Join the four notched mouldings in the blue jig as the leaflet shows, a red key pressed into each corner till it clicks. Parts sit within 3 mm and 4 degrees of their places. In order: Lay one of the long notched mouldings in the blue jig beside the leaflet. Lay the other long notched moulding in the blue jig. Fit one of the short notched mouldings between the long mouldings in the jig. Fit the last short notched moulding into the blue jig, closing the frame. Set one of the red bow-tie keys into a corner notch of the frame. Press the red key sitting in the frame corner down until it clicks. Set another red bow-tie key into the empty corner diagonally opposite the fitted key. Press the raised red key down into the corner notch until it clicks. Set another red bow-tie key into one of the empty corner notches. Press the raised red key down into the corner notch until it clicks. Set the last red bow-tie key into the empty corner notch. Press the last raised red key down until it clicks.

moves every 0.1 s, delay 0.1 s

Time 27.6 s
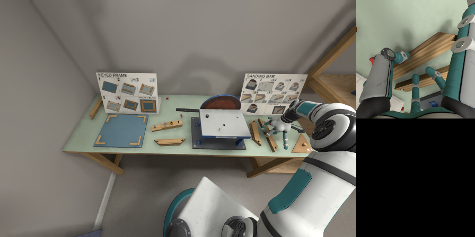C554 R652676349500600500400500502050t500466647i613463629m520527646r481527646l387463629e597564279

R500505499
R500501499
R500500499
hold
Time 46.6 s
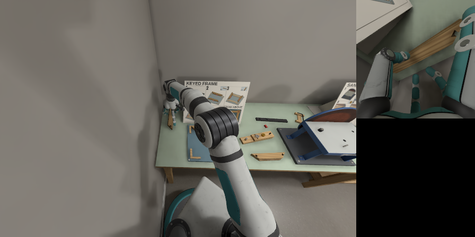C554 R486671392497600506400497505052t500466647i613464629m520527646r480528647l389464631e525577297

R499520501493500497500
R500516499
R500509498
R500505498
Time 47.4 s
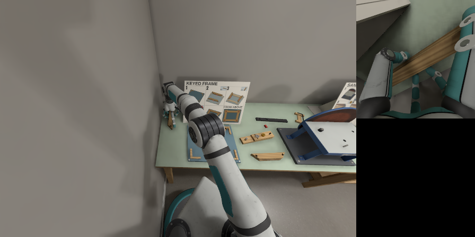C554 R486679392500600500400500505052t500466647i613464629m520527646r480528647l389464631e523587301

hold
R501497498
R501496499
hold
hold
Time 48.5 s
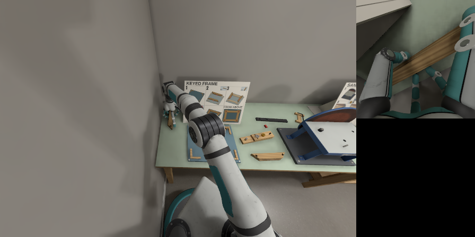C554 R486678392500600500400500504051t500466647i613464629m520527646r480528647l389464631e523587301

Rt500510500m494492500r506492500
Rt500505500m497496500r503496500
Rt500501500m500499500r500499500
Rt500505497i499500502m498496497r502496497l497499497
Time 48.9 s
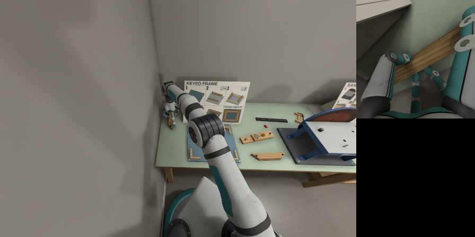C554 R486678392500600500400500504040t500473647i613464629m516523647r484523647l391464633e523587301

Rt500510495i496501504m495493496r505492496l499500500
Rt500514493i494502505m493490494r507489494l503501503
Rt500513494i492502507m494490495l505502504
Ri493502505l506502505
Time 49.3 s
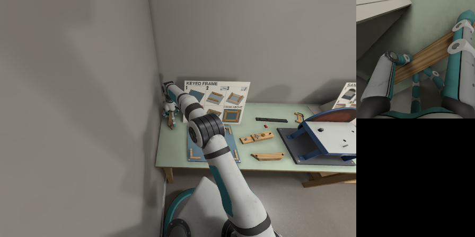C554 R486678392500600500400500504038t500474646i605466636m515523646r485523647l394465635e523587301

Ri496501503l506502505
Ri497501502m495489495l505502504
Ri495502503l503501502
R500489495501501500500
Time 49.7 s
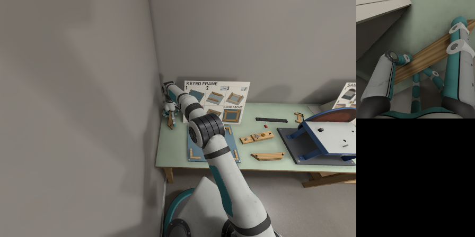C554 R486678392500600500400500504038t500474646i600468640m515523646r485523647l400467640e523587301

R500472490i496501503m496489495r505488495
R500464484504502502500i495501503m496492496
R500471478508503503500i497501502r502491496
R500480474510504504500i501500499m496493497
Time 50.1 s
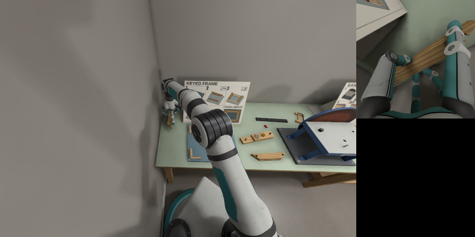C554 R486667387497600506400497507033t500475646i594469643m513521645r487520645l403468642e525571293

R500483473510504505500i501500499
R501483472510505506500
R501481468512506508500i498501501m497492497r503492497
R501479464514507510500i497501501
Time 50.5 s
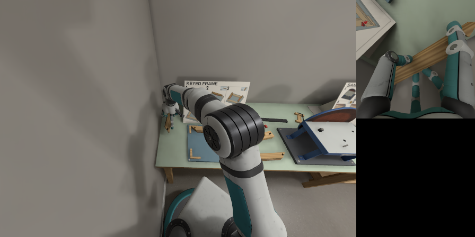C554 R485660375489597523402486513033t500475646i595469643m513521645r486520645l403468642e530552278

R505478460514508511500
R513478455512511512500i497501501
R522478451509515512500i497501501
R533482453503519511500
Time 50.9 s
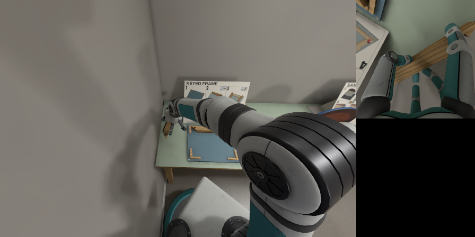C554 R490651358479588544409466525033t500475646i591471644m513521645r486520646l403468642e539536255

R543487458498521509500
R550492465495523508500
R553495469494525508500
R555498473493527508500
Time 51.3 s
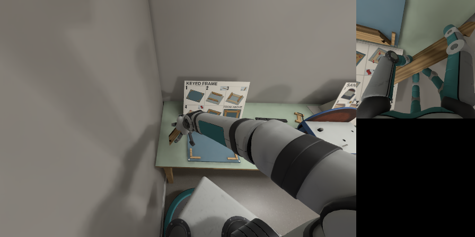C554 R510647342482587547428456554033t500475646i589471645m513521645r486520646l403468642e549530237

R554500476491527506500m498491496r502491496
R552503478488527504500
R549505479486526503500
R545508479483524501500
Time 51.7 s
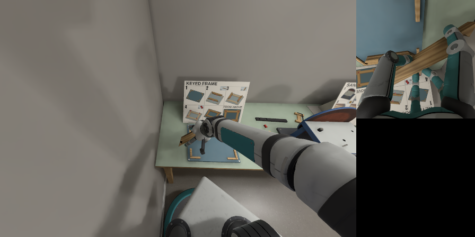C554 R531648332492592538459462583033t500475646i589471645m513520645r486520645l403468642e553529228

R541511480481522500500
R537518478479521500500
R532526477480520500500
R526531479484517500500
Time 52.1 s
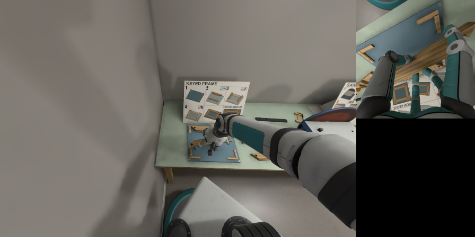C554 R547656322499599513489487599033t500475646i589471645m513520645r486520645l403468642e553530235

R519532482488513500500
R512528486493509499500
R507522492496505499500
R503514496
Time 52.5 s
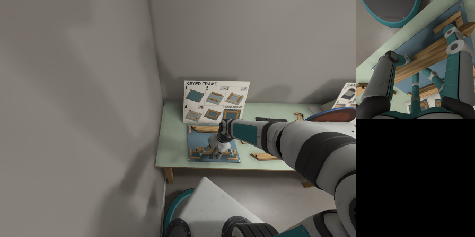C554 R553669316500600500503500600033t500475646i589471645m513520645r486520645l403468642e554532246

R501508498
R501503499
R500501499
Rm498491496r502492497
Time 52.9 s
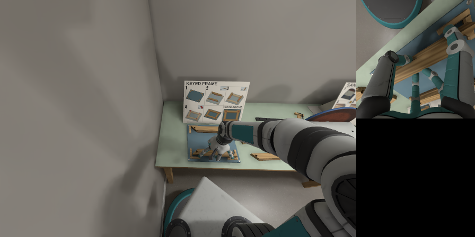C554 R553671316500600500503500600033t500475646i589471645m513520645r486520645l403468642e554532248

hold
R501499499
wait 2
R500501499501499500500
R500503498502497499500
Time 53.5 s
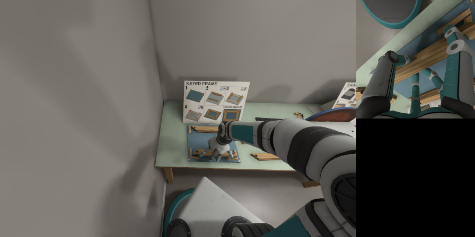C554 R553671316500600500503500600033t500475646i589471645m513520645r486520645l403468642e554532248

R500504498
R500504499
R500504499
R500504499
